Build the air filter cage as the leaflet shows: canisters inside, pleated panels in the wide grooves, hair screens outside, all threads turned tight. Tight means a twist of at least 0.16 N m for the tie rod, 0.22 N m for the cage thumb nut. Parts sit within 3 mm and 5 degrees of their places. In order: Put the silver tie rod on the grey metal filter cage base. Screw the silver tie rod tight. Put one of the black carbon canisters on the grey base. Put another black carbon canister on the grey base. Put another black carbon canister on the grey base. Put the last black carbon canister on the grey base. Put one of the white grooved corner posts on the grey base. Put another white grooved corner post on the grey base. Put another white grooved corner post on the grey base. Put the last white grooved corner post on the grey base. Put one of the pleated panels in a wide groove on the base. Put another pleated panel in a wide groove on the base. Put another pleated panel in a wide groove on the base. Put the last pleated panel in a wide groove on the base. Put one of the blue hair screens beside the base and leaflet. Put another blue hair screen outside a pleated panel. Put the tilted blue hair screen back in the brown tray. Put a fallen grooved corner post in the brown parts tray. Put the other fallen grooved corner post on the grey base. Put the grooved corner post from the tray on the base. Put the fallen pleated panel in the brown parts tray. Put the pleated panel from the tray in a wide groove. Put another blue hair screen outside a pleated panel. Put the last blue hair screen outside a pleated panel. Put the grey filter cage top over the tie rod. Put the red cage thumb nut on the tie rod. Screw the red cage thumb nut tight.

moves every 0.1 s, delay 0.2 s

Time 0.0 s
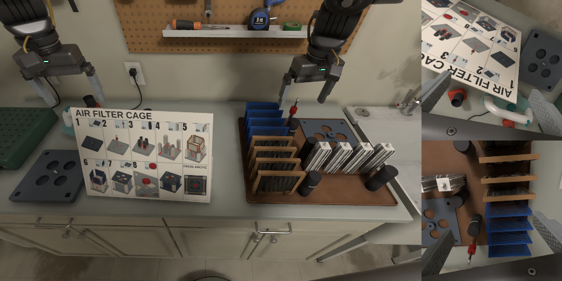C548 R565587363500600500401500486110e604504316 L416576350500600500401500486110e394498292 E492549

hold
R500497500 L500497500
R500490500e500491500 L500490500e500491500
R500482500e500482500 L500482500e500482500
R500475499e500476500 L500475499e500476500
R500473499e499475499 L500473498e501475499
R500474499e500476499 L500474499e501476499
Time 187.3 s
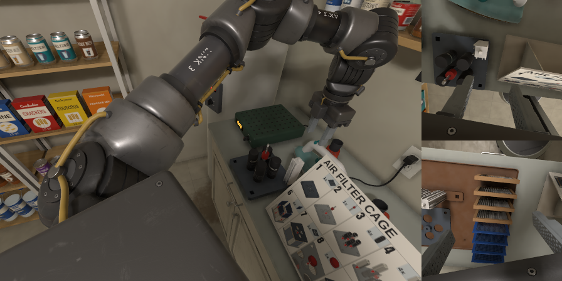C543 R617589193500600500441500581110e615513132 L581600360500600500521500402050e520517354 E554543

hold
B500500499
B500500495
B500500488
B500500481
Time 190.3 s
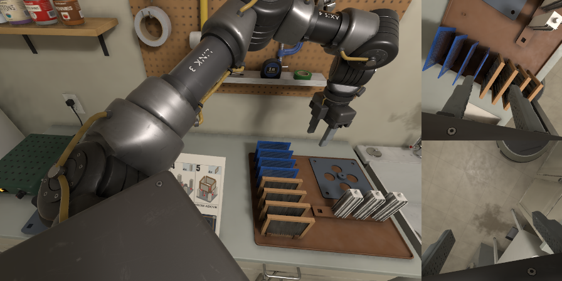C543 R617589192500600500441500581110e614513132 L581601359500600500521500402050e521518354 E554543

B500500445
B500500451
L499500501 B500500457
B500500463
R500499502 B500500468
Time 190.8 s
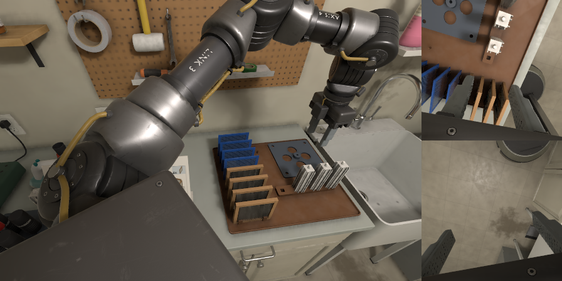C543 R617589192500600500441500581110e614513132 L581601360500600500521500402050e521518354 E554543

L499500501 B500500475
B500500483
R499500501 L498500502 B500500490
hold
hold
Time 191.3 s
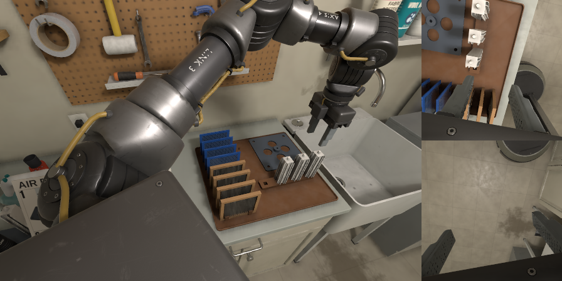C543 R617589193500600500441500581110e614513132 L581601360500600500521500402050e520518354 E554543

hold
hold
hold
L498508503
L496517509500499500500
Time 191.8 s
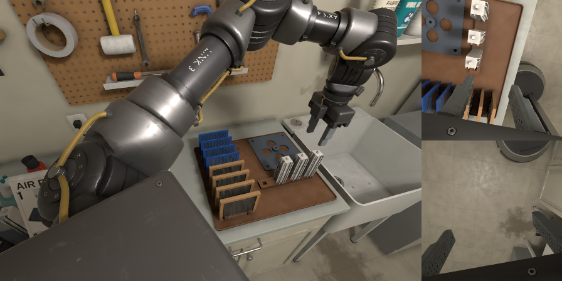C543 R617589193500600500441500581110e615513132 L581601360500600500521500402050e520518354 E554543

L493529515500498500500
L492536519500497500500
L491540520500497500500
L492537519500497500500
L493528514
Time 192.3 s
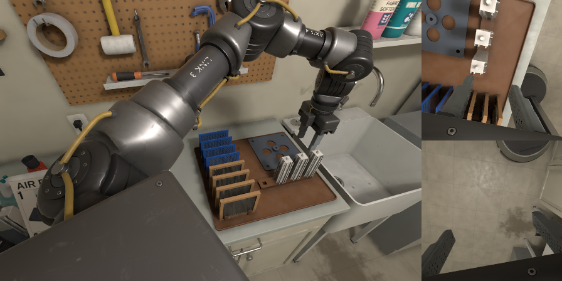C543 R617589193500600500441500581110e615513132 L578615367500600500524500403050e519527359 E554543

L496518509501499500500
L498508504
L499503501
hold
L500500500
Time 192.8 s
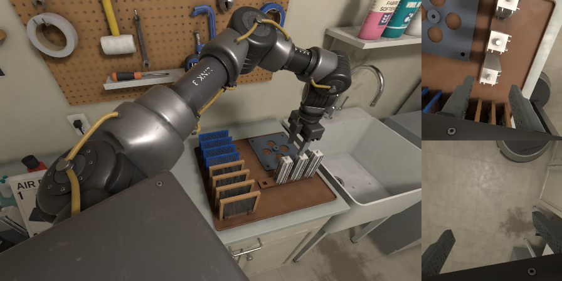C543 R617589193500600500441500581110e615513132 L576624372499600500526500403050e519533361 E554543

hold
L499505499
L497513499500500499500
L494525498
L491537498
L491544498
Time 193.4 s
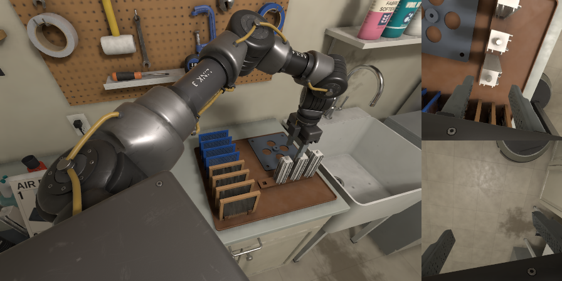C543 R617589193500600500441500581110e615513132 L575629371500600500526500403050e518536363 E554543

L495543499
L499534500
L500524499
L500513500
L499505500
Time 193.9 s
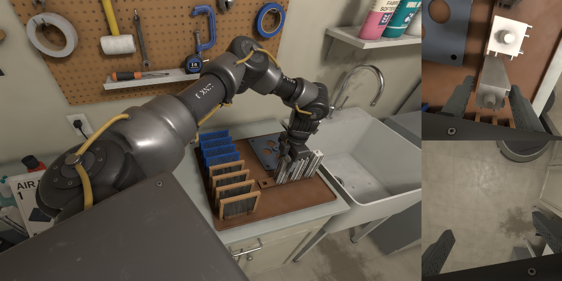C543 R617589193500600500441500581110e615513132 L572648370500600500526500403050e519548363 E554543

L499502500
hold
L500500500500500500473
hold
hold
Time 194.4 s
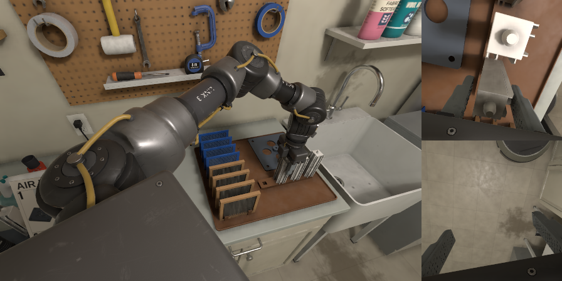C543 R617589193500600500441500581110e615513132 L572650371500600500526500403050e519549364 E554543

hold
hold
hold
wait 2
L500488500
L500474500
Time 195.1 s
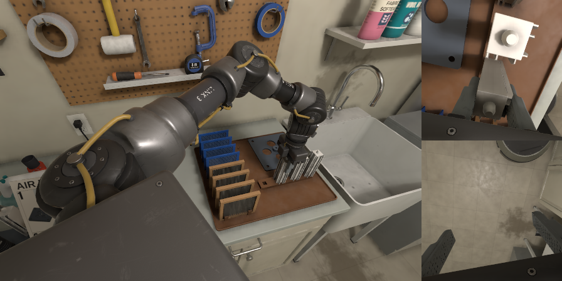C543 R617589193500600500441500581110e615513132 L572650371500600500526500403035e519549363 E554543

L500456500e493469501
L499445499e492461499
L499438499
L500436499
L500436500
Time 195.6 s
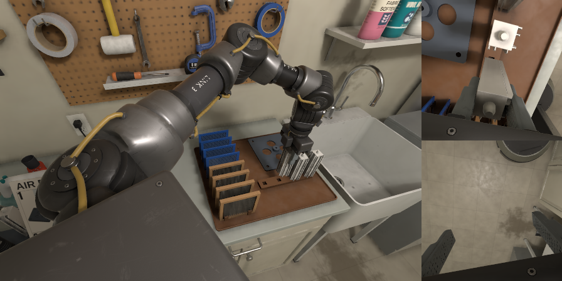C543 R617589193500600500441500581110e615513132 L572631370501600501526500403035e515534364 E554543

L499436500499499500500
L494437501499497500500
L487438500500495501500e486456487
L476442500500494501500e476455489
L465448499500493500500e465456492
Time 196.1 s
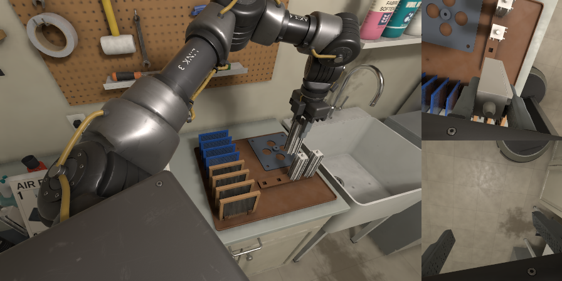C543 R617589193500600500441500581110e615513132 L571599371501600500529499404035e509514360 E554543

L453460499500493500500e452468501
L444471500500493501500e445479507
L438484501499492501500e440485508
L436493501499492501500e438490507
L436498500499493500500e437499507
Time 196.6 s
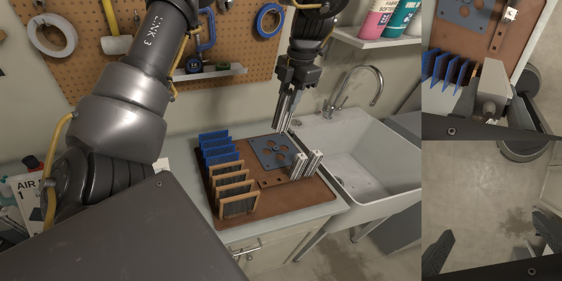C543 R617589193500600500441500581110e615513132 L549577370501600501540500408035e485499360 E554543

L437499499500493500500
L439500499500492501500
L442501500500493501500
L455501500499494501500
L470501500499496501500e473505498
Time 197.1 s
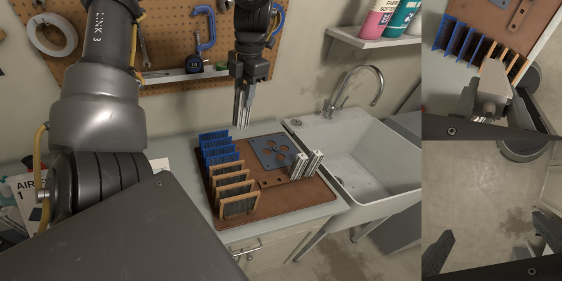C543 R617589193500600500441500581110e615513132 L518576370501600500552500415035e453502363 E554543

L486501500
hold
L501500499
hold
hold
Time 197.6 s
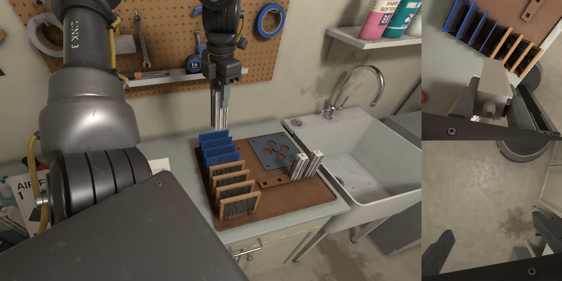C543 R617589193500600500441500581110e615513132 L507576370500600499556499417035e446504363 E554543

B500500501
B500500507
B500500515
B500500524
R500500501 L499500501 B500500531
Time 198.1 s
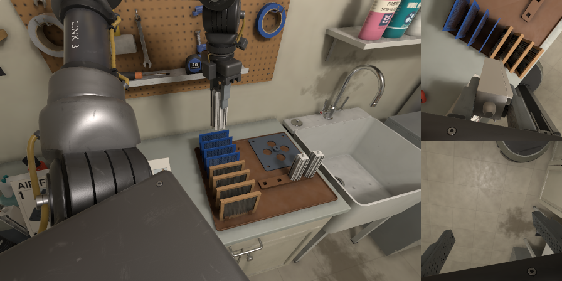C543 R617589193500600500441500581110e615513133 L507576370500600499556499417035e445504363 E554543

L498500501 B500500539
B500500546
R499499501 B500500553
L499499500500499500500 B500500559
B500500563
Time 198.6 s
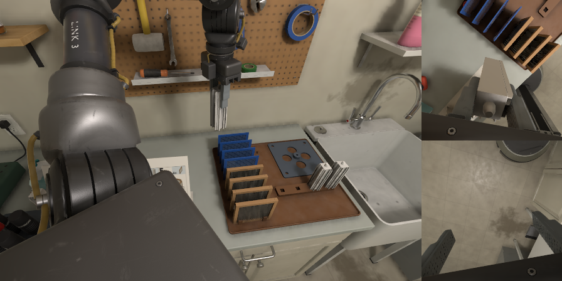C543 R617589193500600500441500581110e617513135 L507576370500600499556499417035e443504362 E554543

L499500500 B500500568
R500500501 B500500572
L499500500 B500500577
B500500580
B500500581
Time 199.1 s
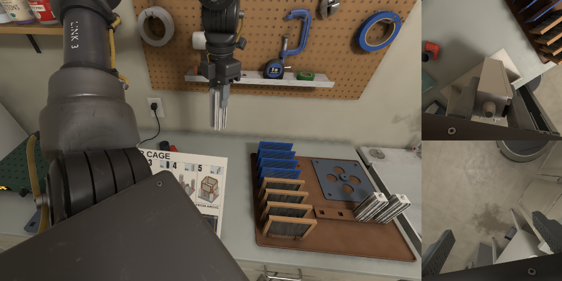C543 R617589193500600500441500581110e617513136 L506576370500600499557499418035e441504361 E554543

B500500583
B500500582
L499499499 B500500583
B500500581
B500500580
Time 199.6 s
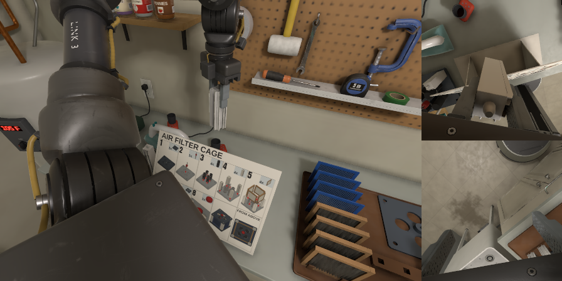C543 R617589193500600500441500581110e618513136 L506576370500600499557499418035e441504361 E554543

B500500575
B500500573
B500500569
B500500564
B500500558
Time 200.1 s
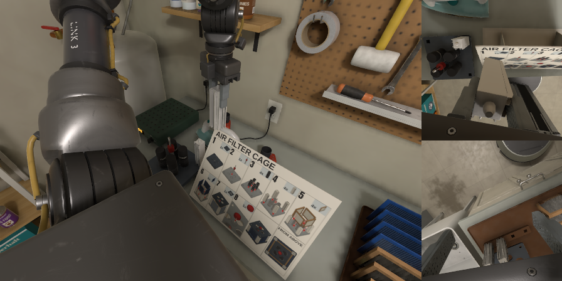C543 R617589193500600500441500581110e617513136 L506576370500600499557499418035e442504361 E554543

L501500500 B500500552
R500500499 B500500546
R500500498 B500500539
L501499499 B500500531
B500500523
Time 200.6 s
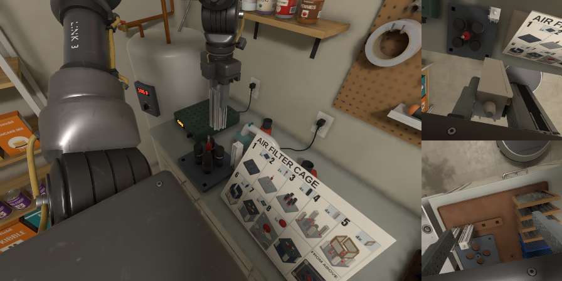C543 R617589193500600500441500581110e616513134 L506576370500600499557499418035e444504362 E554543

B500500515
R500500498 L501500499 B500500507
hold
hold
hold
